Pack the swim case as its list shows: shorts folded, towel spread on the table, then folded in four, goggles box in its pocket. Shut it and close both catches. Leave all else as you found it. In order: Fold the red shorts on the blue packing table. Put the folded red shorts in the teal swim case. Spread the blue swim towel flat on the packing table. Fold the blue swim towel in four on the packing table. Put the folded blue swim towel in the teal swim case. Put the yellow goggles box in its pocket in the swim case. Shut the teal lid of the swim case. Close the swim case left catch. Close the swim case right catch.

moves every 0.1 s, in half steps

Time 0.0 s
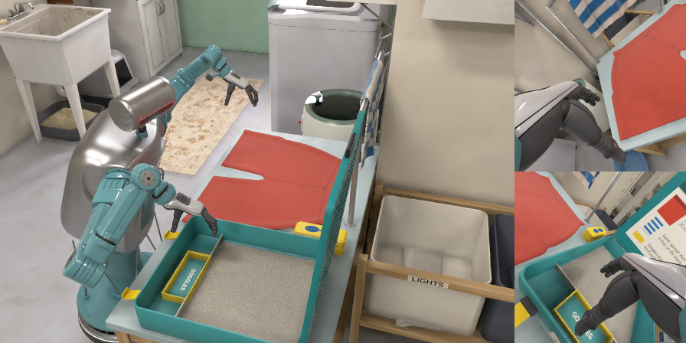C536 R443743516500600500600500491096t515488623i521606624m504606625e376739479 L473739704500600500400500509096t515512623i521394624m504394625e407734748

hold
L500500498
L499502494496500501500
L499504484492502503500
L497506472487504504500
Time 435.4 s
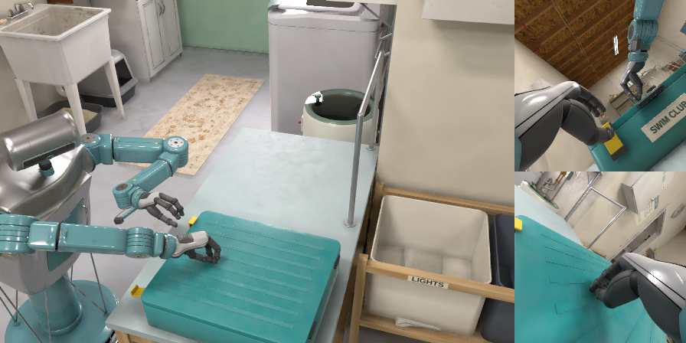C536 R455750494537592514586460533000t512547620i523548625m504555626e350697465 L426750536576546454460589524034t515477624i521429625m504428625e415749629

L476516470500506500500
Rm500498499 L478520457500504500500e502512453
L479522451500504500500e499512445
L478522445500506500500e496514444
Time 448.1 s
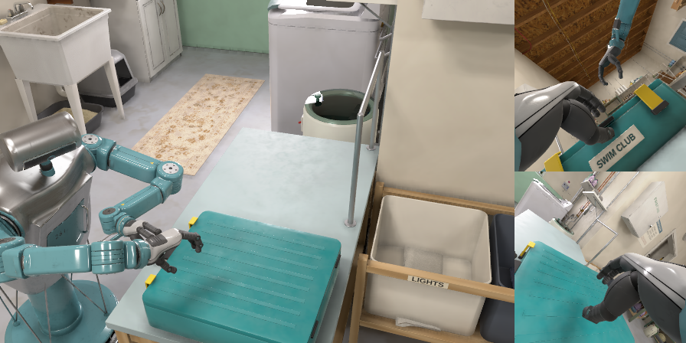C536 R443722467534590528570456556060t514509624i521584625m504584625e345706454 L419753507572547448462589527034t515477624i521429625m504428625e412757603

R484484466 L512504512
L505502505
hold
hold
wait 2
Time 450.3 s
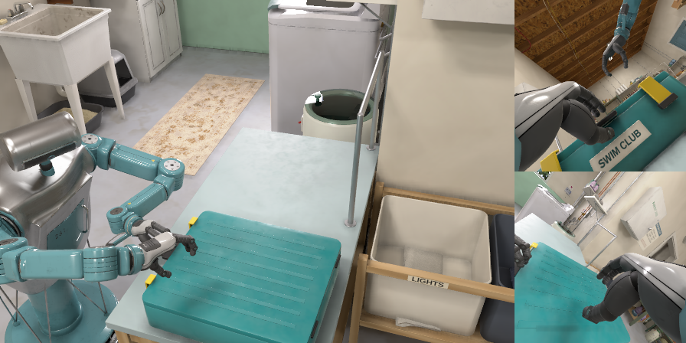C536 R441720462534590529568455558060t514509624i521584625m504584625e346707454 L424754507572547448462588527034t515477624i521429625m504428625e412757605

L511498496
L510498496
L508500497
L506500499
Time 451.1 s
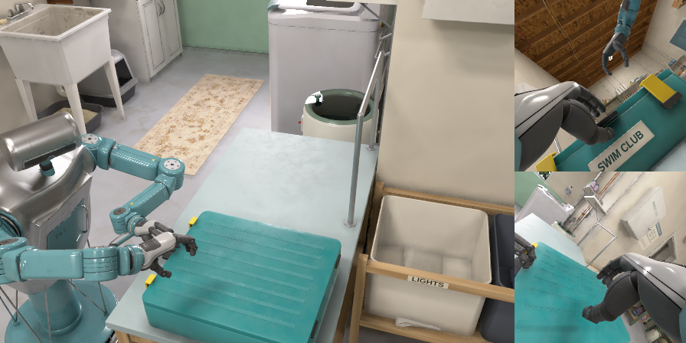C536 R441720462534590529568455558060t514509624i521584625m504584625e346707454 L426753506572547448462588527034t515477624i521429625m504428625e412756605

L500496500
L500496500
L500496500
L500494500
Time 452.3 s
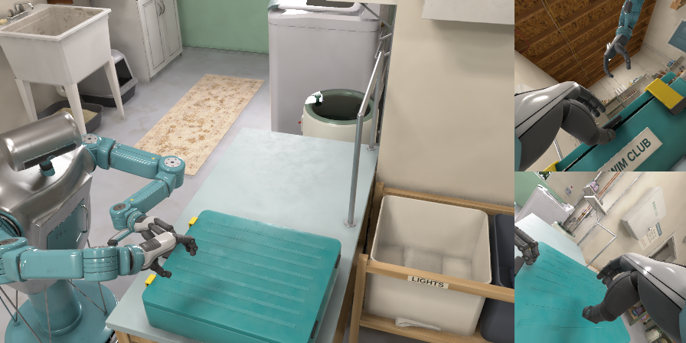C536 R441720462534590529568455558060t514509624i521584625m504584625e346707454 L427750506571547448462588528038t515481625i521429625m504428625e413754606

Lt500495499
hold
L500500500t501492499
Lt501491499
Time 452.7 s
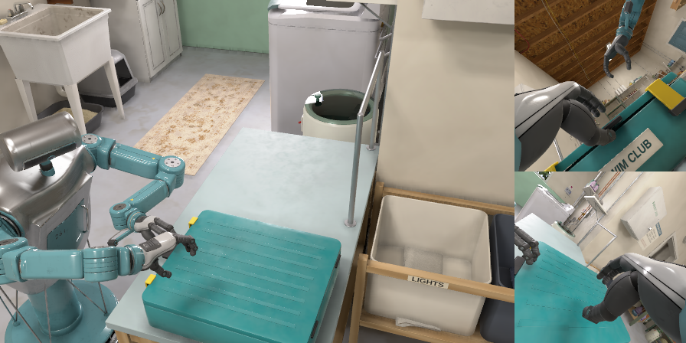C536 R441720462534590529568455558060t514509624i521584625m504584625e346707454 L427749506571547448463588528038t515481625i521429625m504428625e413754606

Lt501491499
Lt501491499
Lt500491498
Lt500490498
R498500500t501497500i500503500m500504500 L498498500
R493498497500502500500t501491500i500509500m500509500 L498502500t501490498
R489498494t500486500i500514500m500514500 L498506500t501490499
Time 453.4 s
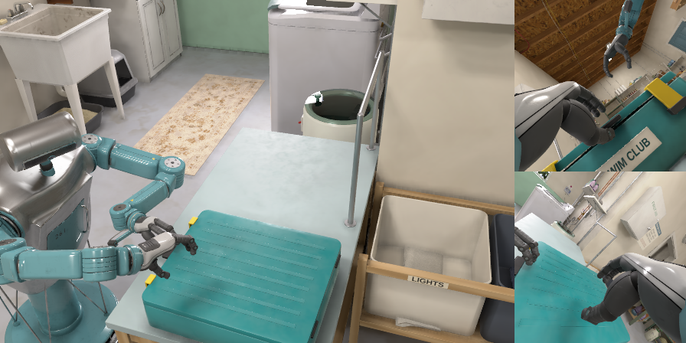C536 R440720462534590528569455557071t515504624i522590625m504590625e345707453 L427750506571547448463588528035t515478624i521429625m504428625e413755606

R487498494500502500500t500484499i499514500m500517500 L498508500
R486498492500504498500t500486499i499511500m500514500 L500510500500500500500t501492499
R484498491502504498500 L500510500
R482498491502504500500i500504499 L500510500t500496499
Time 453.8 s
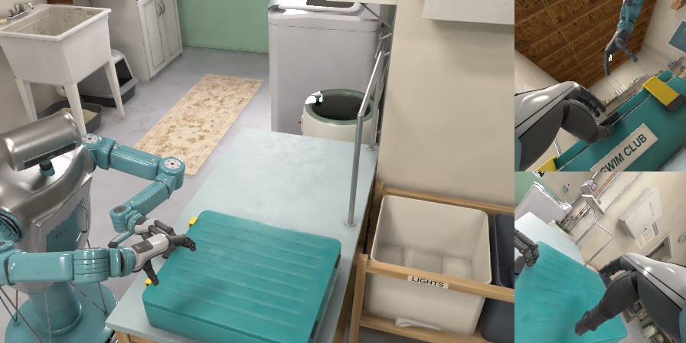C536 R437720460536589528570454555096t515488623i521603625m504605625e340706450 L426752506571547448463589528029t515472623i521429625m504428625e413756606

R482498491500504500500 L500508500t500498500
R480496489500506498500 L500506500t500499500
R478496488 Lt500501500
R478496488502506500500 L498504500t500502500
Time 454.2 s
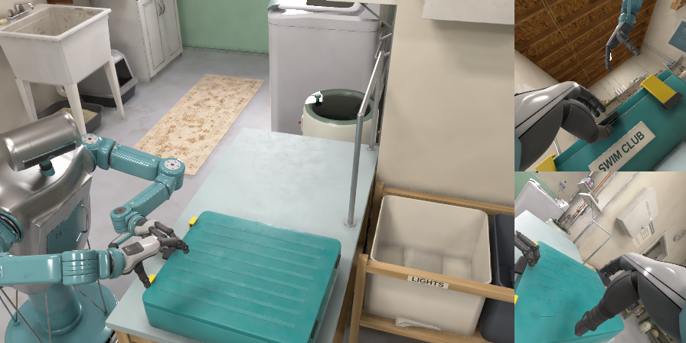C536 R433719458538589527571454553096t515488623i521605624m504606625e334705447 L426753506571547448463588528029t515472624i521429625m504428625e412757606

R478496488502506500500 L492502503t500505501
R476496488500506498500 L483502505t500505501
R476496488500506498500e469506483 L471500509
R476496488502506500500e471512483 L464500512e499502492
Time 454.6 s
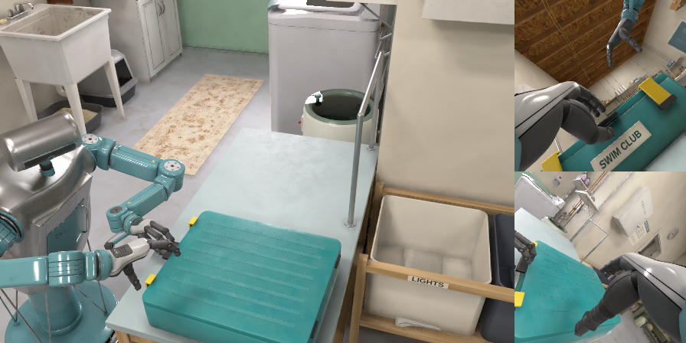C536 R428718455540588526573453549096t515488623i521605624m504606625e327705444 L422753508571547448463588528034t515477624i521429625m504428625e412758606

R475496486502506500500e471514483 L460500515e497502492
R473496486500506498500e469512483 L460500517t500504500i500496500m500497500e497504494
R473496486500506498500e469512485 L469500520t500510500i500491500m500491500e498506498
R475496486502506500500e471514487 L481500520t500515500i500485500m500486500e501502504
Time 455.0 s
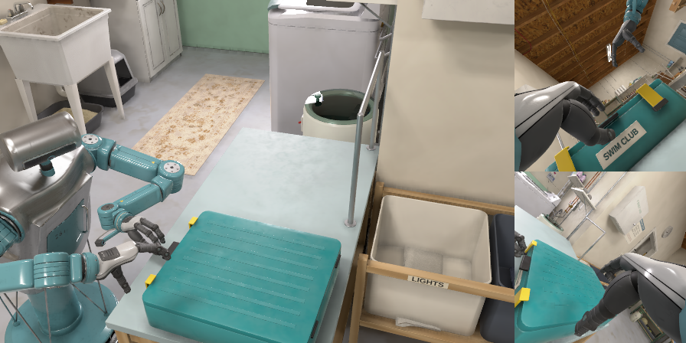C536 R423717452542588524575452545096t515488623i521605624m504606625e321708440 L415753512571547448463588528045t515483625i521423625m504423625e412759605

R473496486502506500500e471514487 L491496520503500504500t500518500i500483500m500483500
R473496484500506498500e470510489 L498490525505500507500t500519500i500482500m500482500
R473494484500506498500e472514489 L501482530508502509500t500517500i500485500m500482500
R473496486502506500500e474518488 L502478534508502511500t500516498i500485498m500484500
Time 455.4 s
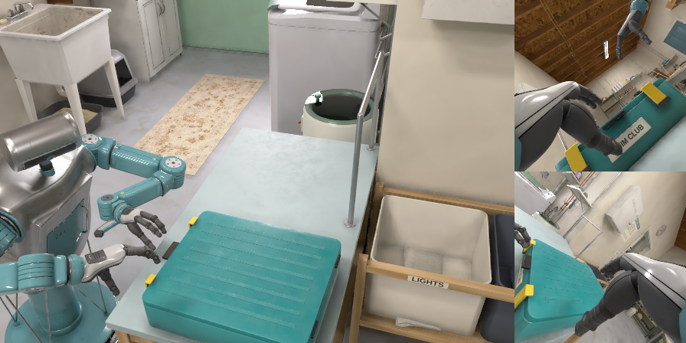C536 R417716449544587523577451542096t515488623i521605624m504606625e314711437 L414751517568552449458585532089t515505625i521402626m504401625e413757609

R473498486502506500500e472516491 L503474538508502511500
R473496486502506498500e474516490 L503470540506500509500i500494499
R473496486500506498500e476520490 L503468542506500509500
R473496486500506500500 L503466542508502509500
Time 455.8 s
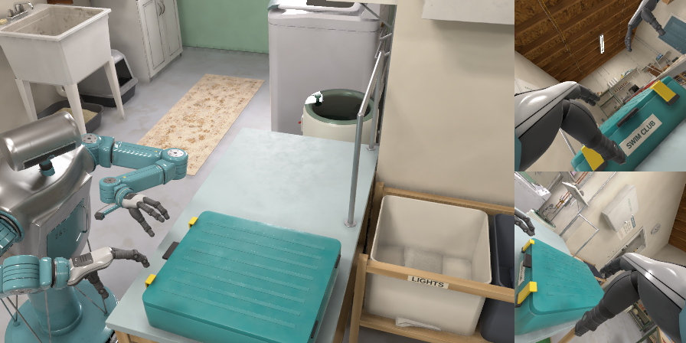C536 R412716446546586521578450538096t515488623i521605624m504606625e309715435 L414745526564560451453580536096t515512623i521394624m504394625e415752615

R475496486502508500500 L506468544508502509500
R478496488502506498500 L506470544506500509500
R475496486500506498500 L505472542508500509500
R475496486500506500500e481518495 L505472540508500509500
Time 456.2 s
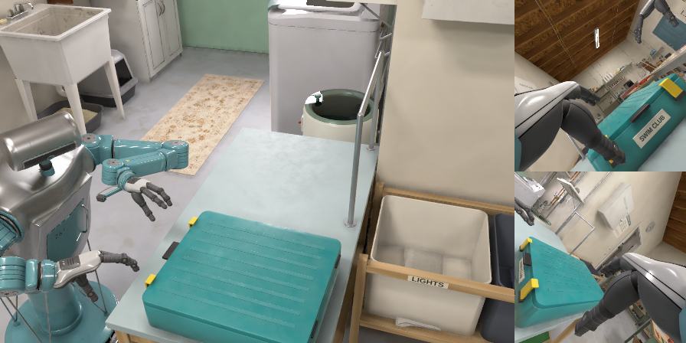C536 R407715443548586519579449533096t515488623i521605624m504606625e304717434 L415739535559566454448575541096t515512623i521394624m504394625e416747623

R478496488502506500500 L505472540508500509500
R480498489502504500500 L505472542508498509500e500470535
R480496489500504498500 L505472542508498509500e498468537
R480496489500504498500e485516496 L505472542508498509500e498474537
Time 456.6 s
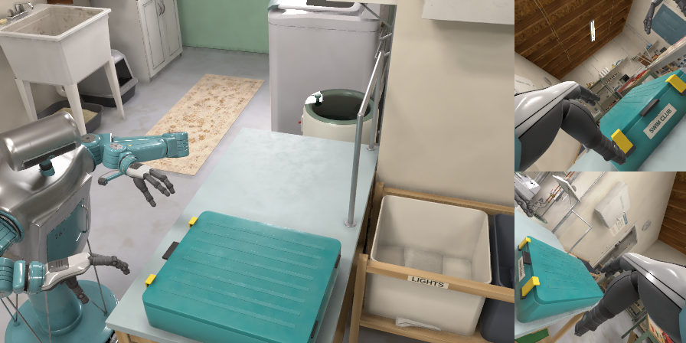C536 R402714441549585518580448530096t515488623i521605624m504606625e300720433 L416733544555572458443569544096t515512623i521394624m504394625e416741631

R482498489500506500500e489518496 L507472541508498511500e496474537
R482498491 L507470543506498511500
R483498493500504500500 L506470546506500509500
R486498492 L508470545508500509500
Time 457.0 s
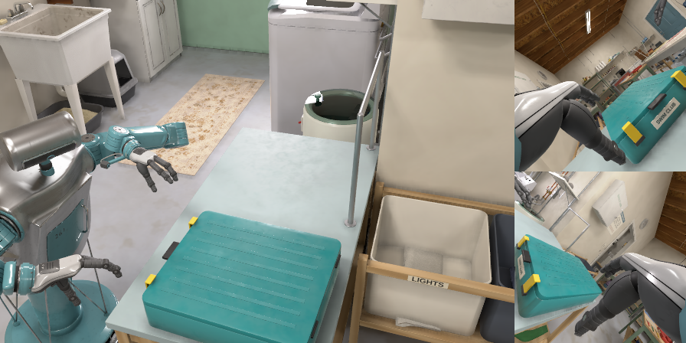C536 R399714439550585517581448528096t515488623i521605624m504606625e297723433 L417727554550578462438563547096t515512623i521394624m504394625e414737639

R488498492502504498500 L507470543508500509500
R489498494 L507474539508498509500
L504484524
hold
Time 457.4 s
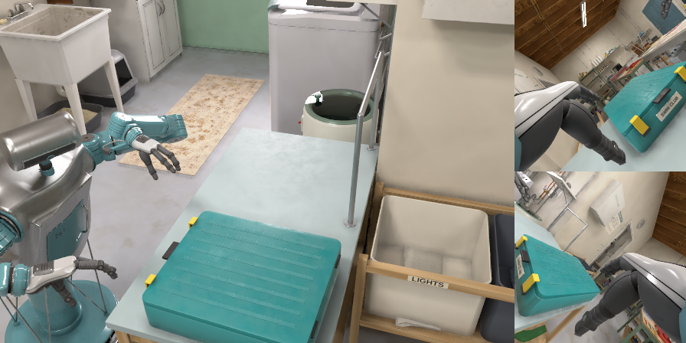C536 R397713438551585516580447526096t515488623i521605624m504606625e295724433 L418723560546582466435558549096t515512623i521394624m504394625e412733645

hold
hold
hold
hold
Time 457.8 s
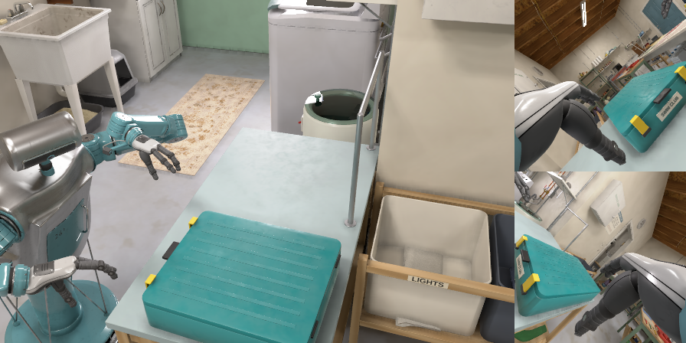C536 R397713438551585516581447526096t515488623i521605624m504606625e295724433 L418723560546582466435558549096t515512623i521394624m504394625e412733645

hold
hold
hold
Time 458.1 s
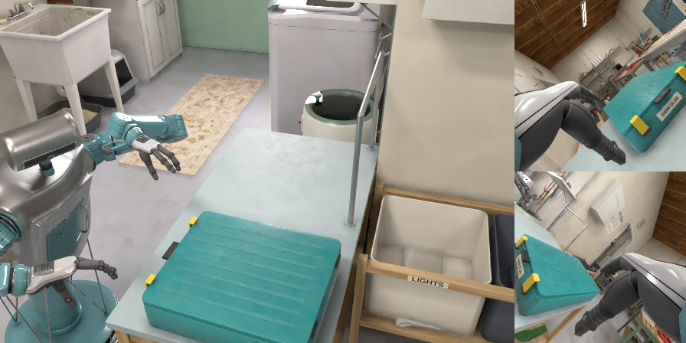C536 R397713438551585516581447526096t515488623i521605624m504606625e295724433 L418723560546582466435558549096t515512623i521394624m504394625e412733645

hold
hold
hold
hold
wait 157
done
